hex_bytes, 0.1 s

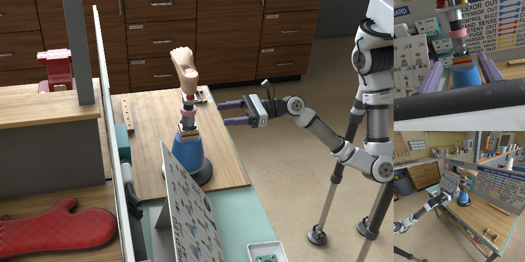R 107 835 1148, -97 0 -23, -23 -4 97, 66. Base. Camera 1865, 2 62 79, 100 -3 0

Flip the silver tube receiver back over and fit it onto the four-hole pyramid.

done
